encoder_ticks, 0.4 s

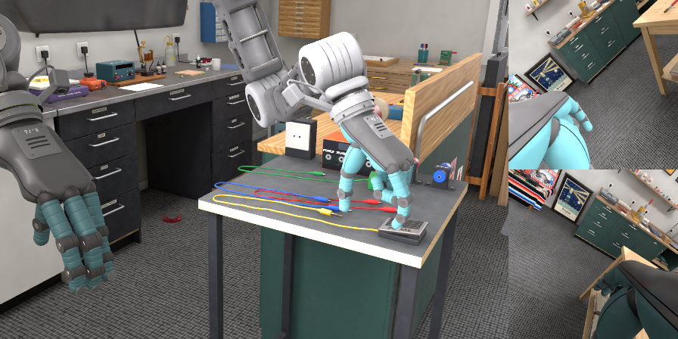R joints -6 89 -29 144 21 -57 77, 359 -288 247, 0 0 -100, 100 0 0, 96, tips 15 -12 123, 21 106 124, 4 106 125, -13 107 122. L joints 15 14 -33 111 2 -84 31, 509 87 215, -2 0 -100, -100 8 2, 49, tips 15 -1 125, 15 -87 122, 6 -43 74, -10 -40 66. Torso joints 602. Base. Camera 818 -528 508, -62 72 -33, 75 66 1
1983,3055,1713,3684,2293,1402,2919,96,15,-12,123,21,106,124,4,106,125,-13,107,122,2216,2211,1674,3307,2075,1094,2406,49,15,-1,125,15,-87,122,6,-43,74,-10,-40,66,602,0,0,2048

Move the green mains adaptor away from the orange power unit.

1982,3055,1713,3684,2292,1401,2919,96,15,-12,123,21,106,124,4,106,125,-13,107,122,2158,2351,1756,3355,2324,1159,2210,24,16,-19,107,17,-70,108,6,-44,74,-10,-41,66,602,0,0,2048
